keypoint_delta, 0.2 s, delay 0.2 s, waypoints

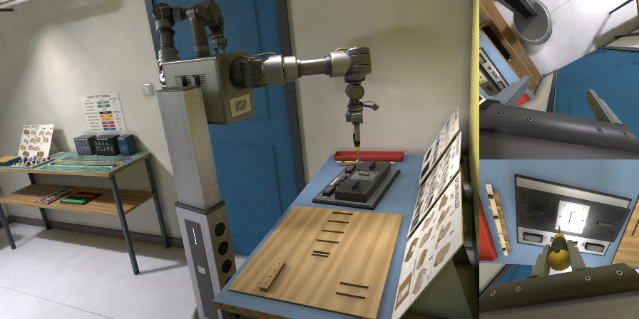R 466 508 1727, 0 100 0, -19 0 -98, 31. L -116 111 2165, 0 100 0, -36 0 93, 110. Base. Camera 738, -4 30 95, 99 15 0

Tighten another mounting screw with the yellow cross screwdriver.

R500503498523500469475501536 L501500501499500500499500500 B500500501
